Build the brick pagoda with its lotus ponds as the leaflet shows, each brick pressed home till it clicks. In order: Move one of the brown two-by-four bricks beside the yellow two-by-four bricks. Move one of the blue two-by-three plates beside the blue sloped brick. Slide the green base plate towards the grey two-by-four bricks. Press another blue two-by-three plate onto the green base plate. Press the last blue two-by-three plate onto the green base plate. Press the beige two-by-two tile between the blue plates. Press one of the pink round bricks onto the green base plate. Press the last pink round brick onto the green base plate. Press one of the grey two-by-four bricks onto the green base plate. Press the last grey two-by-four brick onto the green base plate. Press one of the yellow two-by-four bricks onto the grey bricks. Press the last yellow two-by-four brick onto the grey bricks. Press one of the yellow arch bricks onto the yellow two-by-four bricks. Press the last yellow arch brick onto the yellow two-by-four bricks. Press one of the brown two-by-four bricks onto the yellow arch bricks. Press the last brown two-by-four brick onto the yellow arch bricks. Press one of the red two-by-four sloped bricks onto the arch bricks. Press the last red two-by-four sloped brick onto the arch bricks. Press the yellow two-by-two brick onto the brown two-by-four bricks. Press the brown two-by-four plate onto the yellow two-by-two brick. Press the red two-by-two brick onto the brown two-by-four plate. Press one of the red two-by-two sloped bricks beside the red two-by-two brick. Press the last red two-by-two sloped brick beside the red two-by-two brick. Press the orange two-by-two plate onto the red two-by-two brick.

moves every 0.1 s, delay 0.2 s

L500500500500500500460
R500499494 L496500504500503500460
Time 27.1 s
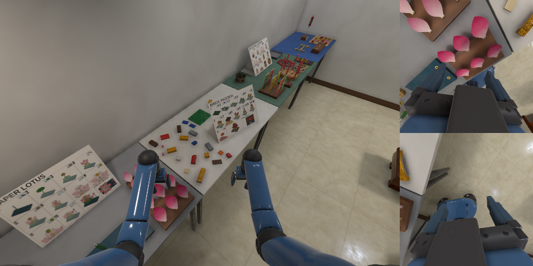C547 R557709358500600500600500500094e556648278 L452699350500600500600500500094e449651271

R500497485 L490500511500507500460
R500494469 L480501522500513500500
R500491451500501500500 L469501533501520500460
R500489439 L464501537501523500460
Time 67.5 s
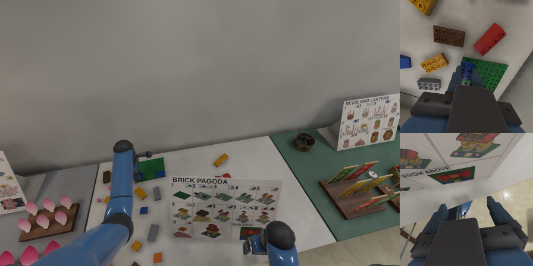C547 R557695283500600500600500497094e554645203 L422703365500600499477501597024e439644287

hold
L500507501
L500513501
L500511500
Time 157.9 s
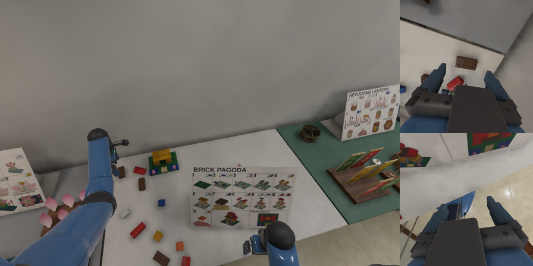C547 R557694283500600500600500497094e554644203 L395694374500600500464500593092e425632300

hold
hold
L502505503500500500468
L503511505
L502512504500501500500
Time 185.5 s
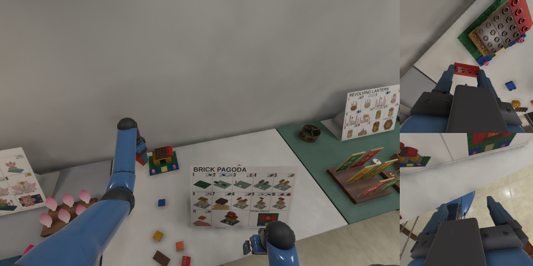C547 R557695283500600500600500497094e554645203 L428685384500600500576500435056e439633304

L518495514500531500500
L513501510500522500500
L507507505500513500500
L503507502501506500500
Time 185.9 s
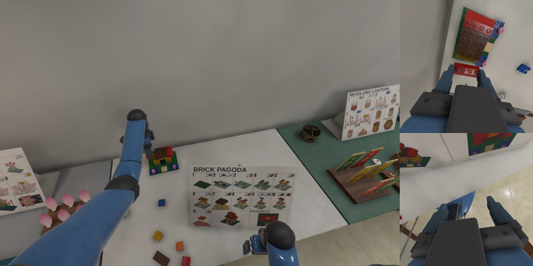C547 R557695283500600500600500497094e554645203 L437681391500600500534500406056e442627311

L501504500
hold
hold
L501504500
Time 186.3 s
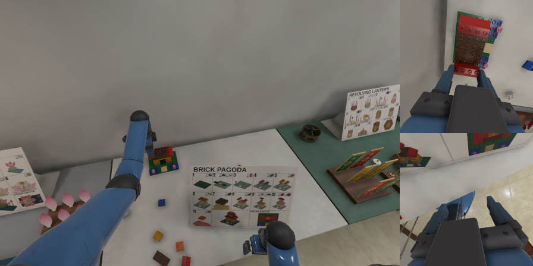C547 R557695283500600500600500497094e554645203 L438684392500600500525500403056e443626312

L502508501
L503509501
L502508501
L501506500
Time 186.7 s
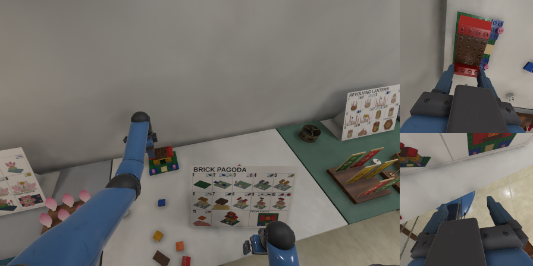C547 R557695283500600500600500497094e554645203 L439686392500600500526500403056e443626312

L500505500
L500509500
L500514500
L500513500
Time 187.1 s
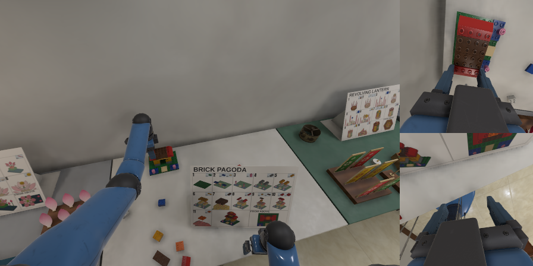C547 R557695283500600500600500497094e554645203 L439689392500600500526500403056e444625312

L500511499
L500506499
L500501499
L500500499
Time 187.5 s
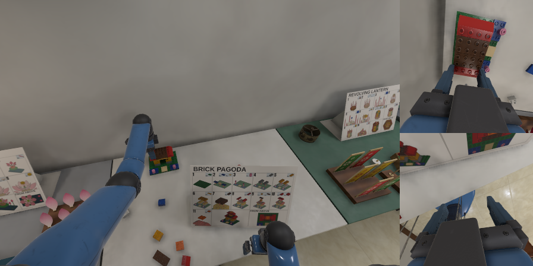C547 R557695283500600501600500497094e554645204 L439689393500600500526500403056e443624314

hold
hold
hold
hold
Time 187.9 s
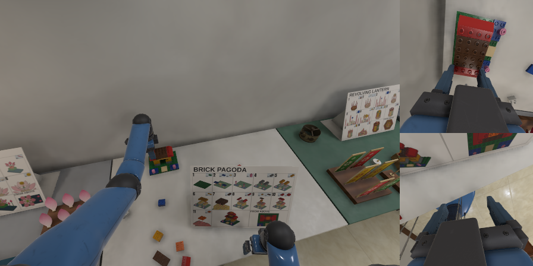C547 R557695283500600500600500497094e554645203 L439689392500600500526500403056e444625312

L500500500500500500510
L500500500500500500505
hold
hold
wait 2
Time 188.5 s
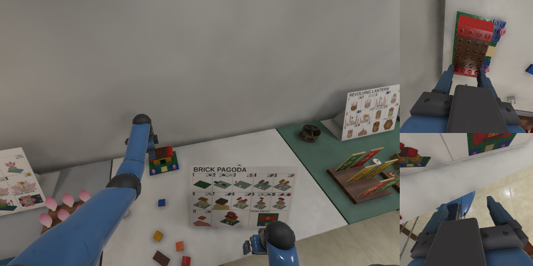C547 R557695283500600500600500497094e554645203 L439689392500600500526500403060e444625312

L500499500
L500492498
L501487494500501500500
L505491477500505500500
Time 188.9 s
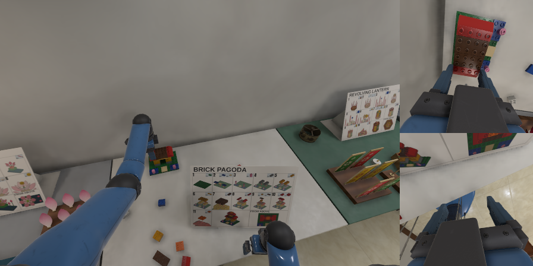C547 R557695283500600500600500497094e554645203 L439689392500600500526500403061e444625312

L509497459500509500500
L511502445500512500500
L513505437499514500500
L514507434499515500500
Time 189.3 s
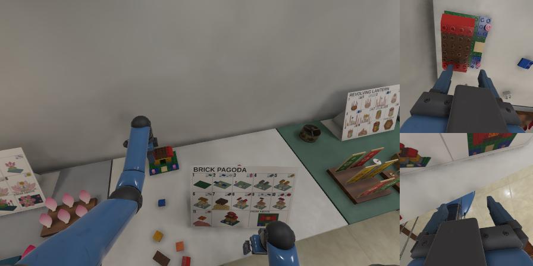C547 R557695283500600500600500497094e554645203 L441685382500600500519500402061e445635302

L514507434499514500500
L513508434499514500500
L513508434500515500500
L514507434500515500500
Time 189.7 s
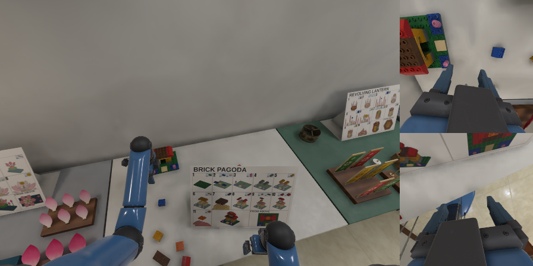C547 R557695283500600500600500497094e554645203 L447688354500600500497500400061e447649276

L514507434499514500500
L514507435499514500500
L513508437499514500500
L511511446499512500500
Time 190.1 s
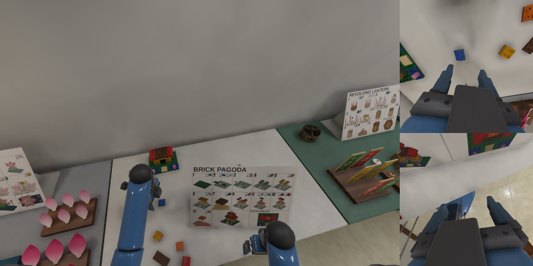C547 R557695283500600500600500497094e554645203 L453691325500600501476501403061e448655248

L508514458499510499500
L505515475500506499500
L503513490500502500500
L501508498
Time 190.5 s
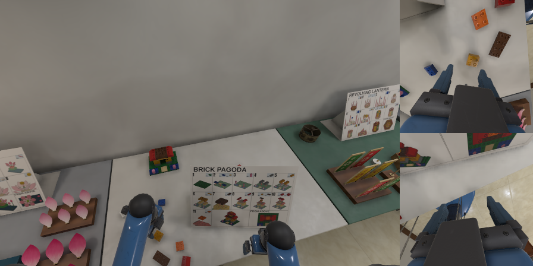C547 R557695283500600500600500497094e554645203 L457696301500600500458500409061e444652224

hold
hold
hold
L500499499500500500467
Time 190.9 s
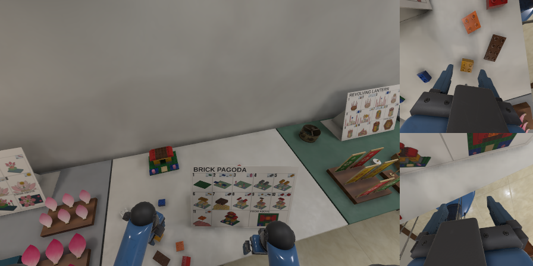C547 R557695283500600500600500497094e554645203 L458699298500600500456500410061e443651221

hold
L500500500
hold
hold
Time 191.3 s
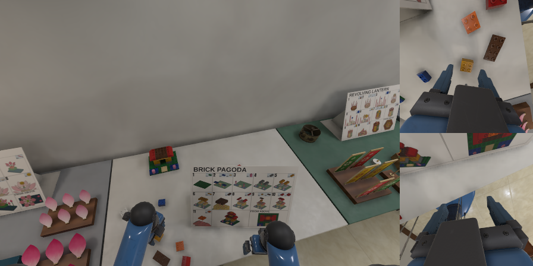C547 R557695283500600500600500497094e554645203 L458699298500600500456500410056e443651221

hold
L500501500
L500507500
L500513499
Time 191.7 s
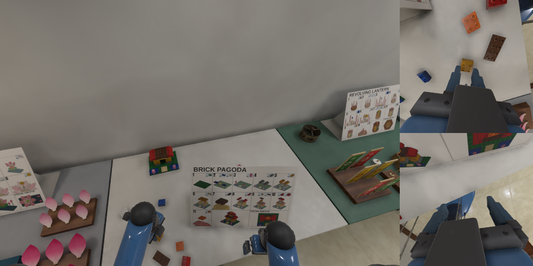C547 R557695283500600500600500497094e554645203 L458699298500600500456500410028e443651221

L500514498
L500511499
L500506500
hold
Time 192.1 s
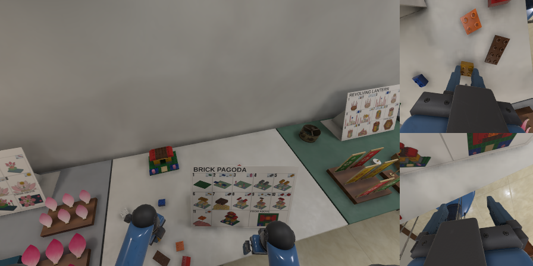C547 R557695283500600500600500497094e554645203 L458704298500600500456500410028e443651220

hold
L500501500500500500472
hold
hold
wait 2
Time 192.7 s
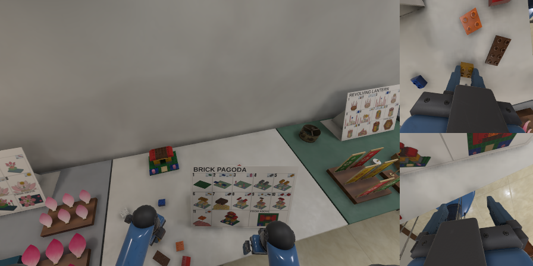C547 R557695283500600500600500497094e554645203 L458705298500600500456500410025e443651220

hold
L500496501
L500488503
L499479516500497500500
L497474534500493500500
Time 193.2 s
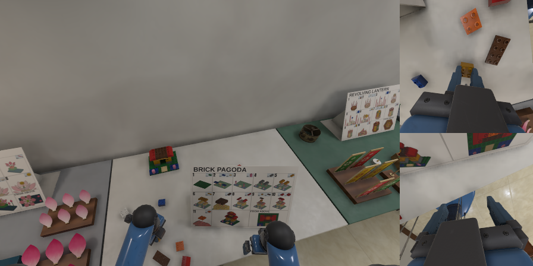C547 R557695283500600500600500497094e554645203 L458704298500600500456500410024e443651220

L495475550499489500500
L494482560499487500500
L494486565500487500500
L494486565501486500500
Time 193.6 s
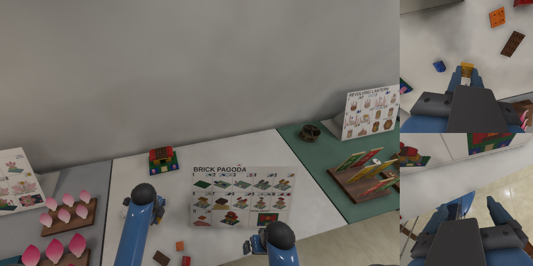C547 R557695283500600500600500497094e554645203 L456694316500600500468500405024e446654235

L494486564501486500500
L494486564501486500500
L494486565500486500500
L494486565500487501500
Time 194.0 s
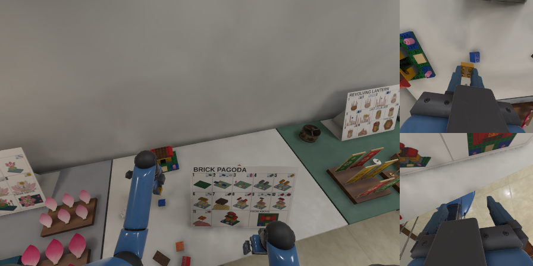C547 R557695283500600500600500497094e554645203 L454688344500600499489499401024e449653265

L494486565501487501500
L494487563501486500500
L495488558501487500500
L496490550501489500500
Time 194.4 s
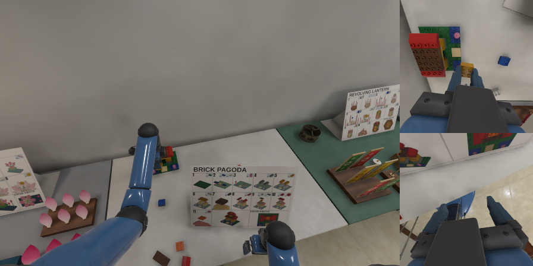C547 R557695283500600500600500497094e554645203 L451682373500600499510499400024e449642292

L497495537501492500500
L498500523501495500500
L499503511
hold
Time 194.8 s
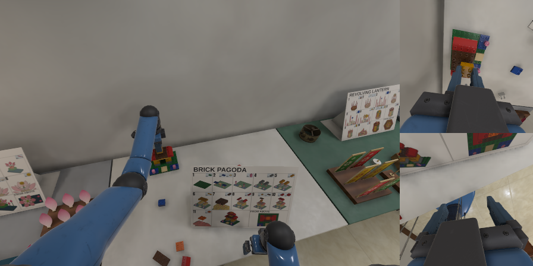C547 R557695283500600500600500497094e554645203 L449678393500600499525499403024e448625312

L500500500501500500500
L500500500
hold
hold
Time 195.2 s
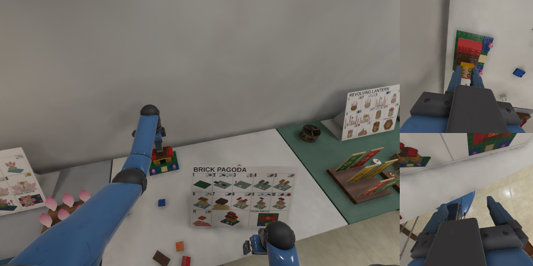C547 R557695283500600500600500497094e554645203 L449679395500600500526500403024e448622315

L501507500
L502513500500499500500
L501512500
L500508500
L500510500
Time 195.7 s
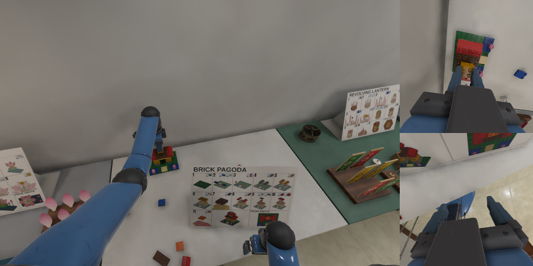C547 R557695283500600500600500497094e554645203 L450682395500600500526500403024e449622315

L500515500
L500516500
L500514500
L500506499
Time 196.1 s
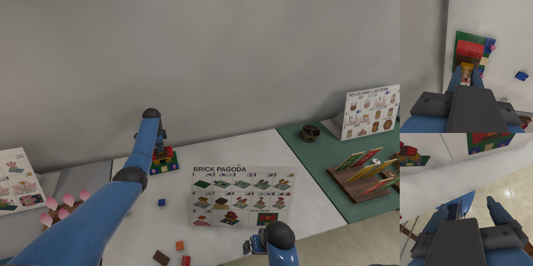C547 R557695283500600501600500497094e553645205 L449684396499600500527500404024e448621317

L500501499
L500500499
hold
hold
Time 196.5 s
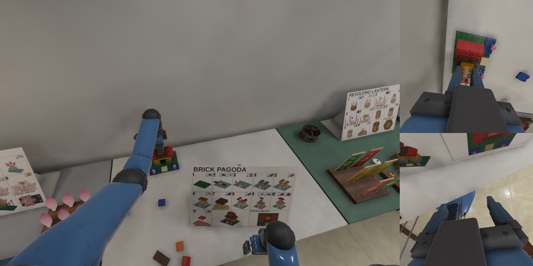C547 R557695283500600500600500497094e554645203 L450684395500600500526500404024e449623315

L500500499500500500510
L500500500499500500504
hold
L500500500500500500500
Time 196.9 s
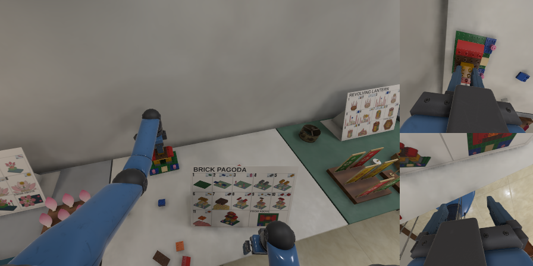C547 R557695283500600500600500497094e554645203 L450684395500600500526500404024e449623315

hold
hold
L500499500
L500493499
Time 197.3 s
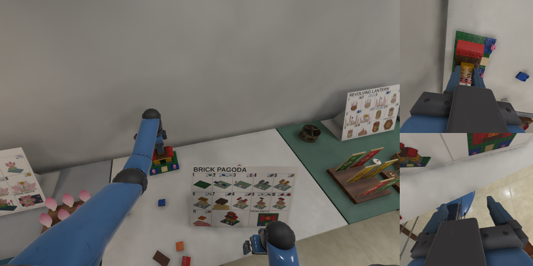C547 R557695283500600500600500497094e554645203 L450684395500600500526500404028e449622315

L500488495500501500500
L502492480500504500500
L505499463500507500500
L507505449500509500500
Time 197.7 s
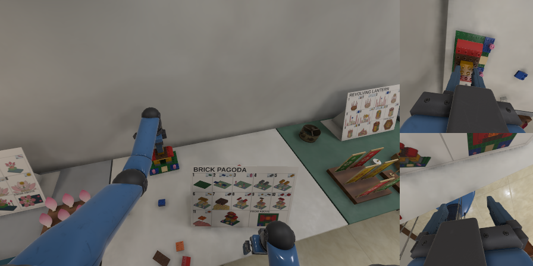C547 R557695283500600500600500497094e554645203 L450682394500600500526500403028e449624314

L508510441500511500500
L508512438499512500500
L508512437499512500500
L508512437499512500500
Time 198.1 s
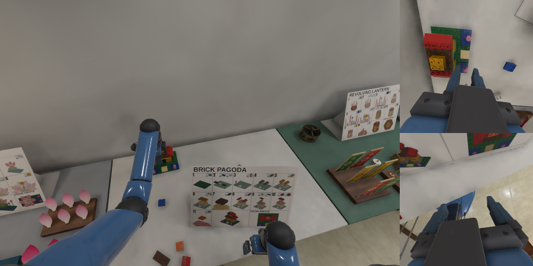C547 R557695283500600500600500497094e554645203 L452683374500600501513501401028e450640295

L508512438499512500500
L508512438499512500500
L508512437499512500500
L509512437500512500500
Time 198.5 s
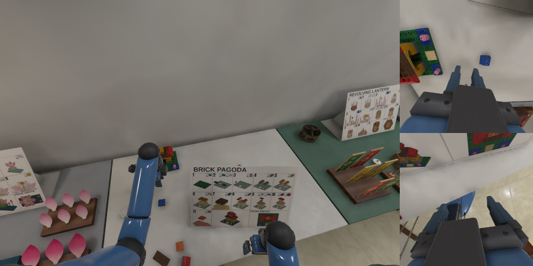C547 R557695283500600500600500497094e554645203 L456688346500600500495500400028e450652269

L508512438500511500500
L508511439499511500500
L508511439499512499500
L508511440499512499500
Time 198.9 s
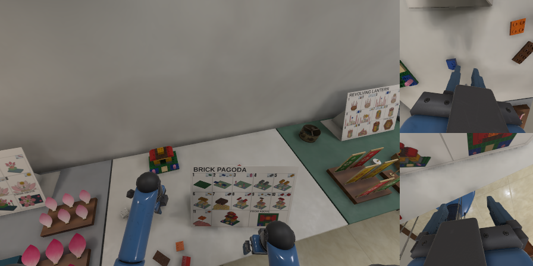C547 R557695283500600500600500497094e554645203 L459693319499600501477501403028e447655242

L508511441500511500500
L506510450500509500500
L504509460499507500500
L503508475499505499500
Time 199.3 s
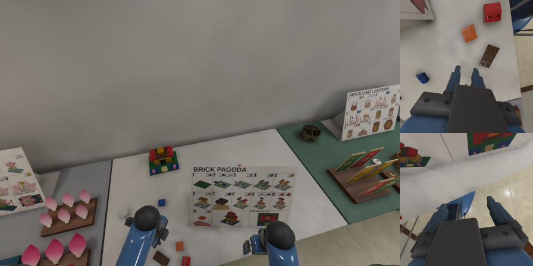C547 R557695283500600500600500497094e554645203 L463698292500600500460500408028e438650216

L502508487
L501505494500501500500
hold
hold
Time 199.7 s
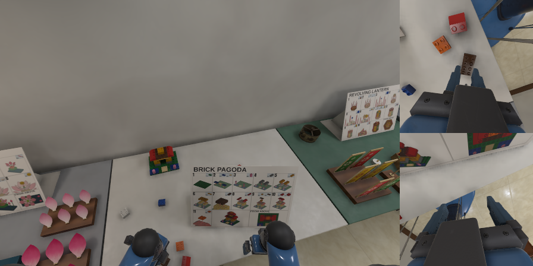C547 R557695283500600500600500497094e554645203 L464702279500600500453500412028e430644207

hold
L500507500
L500514500
L500515500
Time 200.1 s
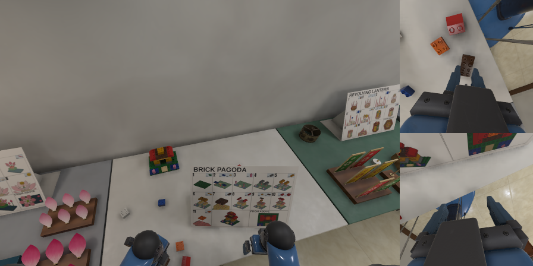C547 R557695283500600500600500497094e554645203 L464703279500600500453500412028e429644207

L500512500500501500500
L500506500
L500502500
hold
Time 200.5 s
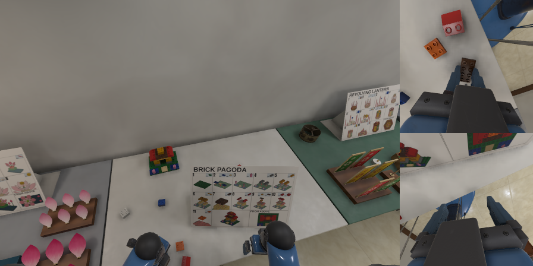C547 R557695283500600500600500497094e554645203 L464708279500600500452500412028e429644207

hold
L500501500500500500472
hold
hold
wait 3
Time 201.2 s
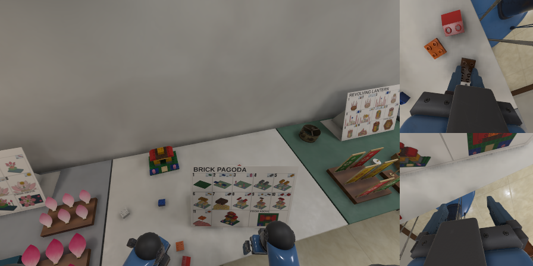C547 R557695283500600500600500497094e554645203 L464708279500600500452500412025e429644207

L499498501
L497490502
L487483508
L472482515
L461482521
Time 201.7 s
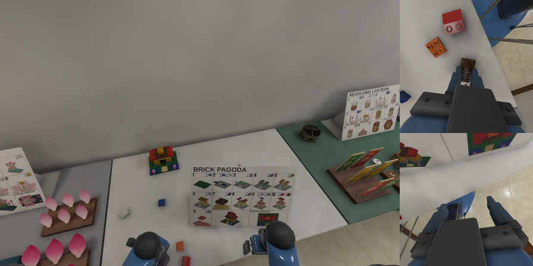C547 R557695283500600500600500497094e554645203 L463706279500600500452500412024e430644207

L456482524
L455483524
L458485522
L465487519
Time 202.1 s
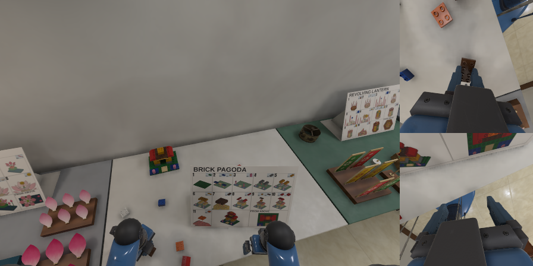C547 R557695283500600500600500497094e554645203 L448699288501600500452500412024e448647208

L476491513
L486495507
L494498503
hold
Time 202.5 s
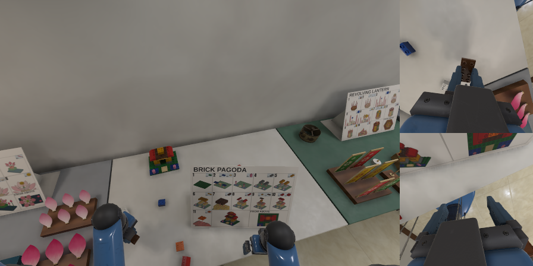C547 R557695283500600500600500497094e554645203 L433693295500600500452500412024e455651220

hold
hold
hold
R500498500 L500498500
R500494500e500494500 L500493500e500495500
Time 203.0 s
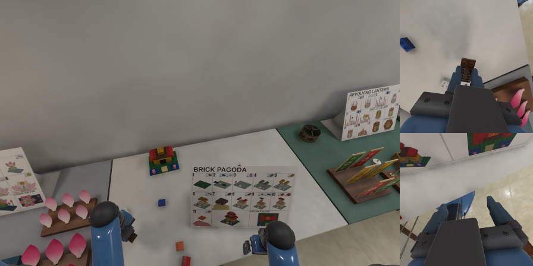C547 R557695283500600500600500497094e554645203 L431693296500600500452500412024e455652222

R500488500e500488500 L500488500e500488500
R500483500e500482500 L500483500e500482500
R500479500e500480500 L500478500e500480500
R500474500e500479500 L500474500e500480501
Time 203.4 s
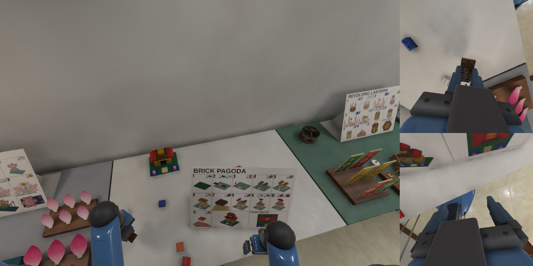C547 R557694283500600500600500497094e554646203 L431692296500600500452500412024e455653222

R500475500e500480500 L500475500e500480501
R500478500e500480500 L500478500e500480501
R500480500e500480500 L500480500e500480500
R500481500e500480500 L500482500e500480500
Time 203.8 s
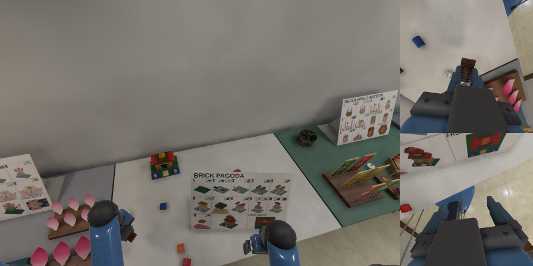C547 R557693283500600500600500497094e554646203 L431690296500600500452500412024e455653223

R500481500e500480500 L500481500e500480500
R500480500e500480500 L500479500e500480500
R500480500e500480500 L500479500e500480500
R500480500e500480500 L500480500e500480500
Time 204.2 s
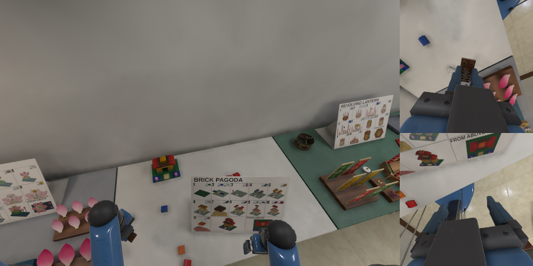C547 R557693283500600500600500497094e554646203 L431691296500600500452500412024e455653223

R500480500e500480500 L500480500e500480500
R500481500e500480499 L500481500e500480500
R500481500e500480499 L500481500e500480500
R500480499e500480500 L500480500e500480500
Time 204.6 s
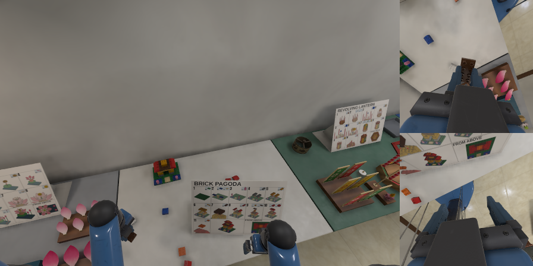C547 R557693283500600500600500497094e554646203 L431690296500600500452500412024e455653223

R500480499e500480500 L500481500e500480500
R500481500e500480500 L500482500e500480499
R500485500e500480500 L500485499e501480499
R500490500e500484499 L500489500e501484498
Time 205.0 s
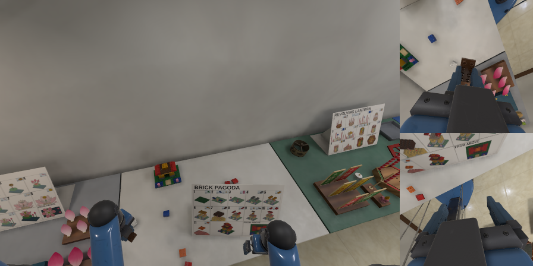C547 R557693283500600500600500497094e554646203 L431691296500600500452500412024e455653223

R500495500e500492500 L500495500e500492499
hold
hold
hold
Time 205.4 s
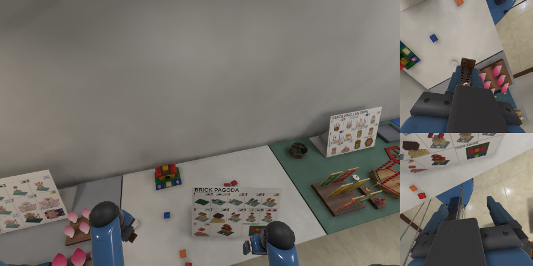C547 R557695283500600500600500497094e554645203 L431693296500600500452500412024e455652222

hold
B501499497
B503494488
B507488473
B511481458
B514475447
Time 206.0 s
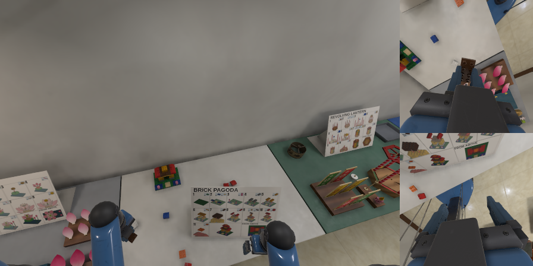C547 R557694283500600500600500497094e555645204 L432693297500600500452500412024e456652223

B515470439
R503501501 B516467433
B516467430
B516468431
